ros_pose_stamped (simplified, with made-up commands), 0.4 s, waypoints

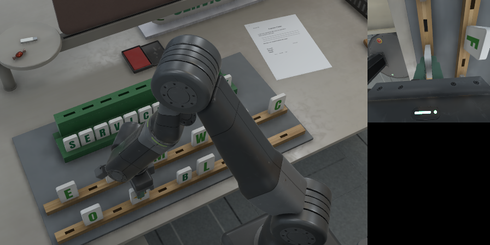R 382 256 73, 0 0 -100, 100 2 0, 11. Base. Camera -278 451 1223, 56 -28 -78, -45 -89 0
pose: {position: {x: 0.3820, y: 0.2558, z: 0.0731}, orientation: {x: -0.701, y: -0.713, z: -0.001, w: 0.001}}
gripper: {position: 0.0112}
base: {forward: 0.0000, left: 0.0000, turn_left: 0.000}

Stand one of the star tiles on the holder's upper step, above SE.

pose: {position: {x: 0.3836, y: 0.2562, z: 0.1031}, orientation: {x: -0.701, y: -0.713, z: -0.001, w: 0.001}}
gripper: {position: 0.0000}
base: {forward: 0.0000, left: 0.0001, turn_left: 0.000}
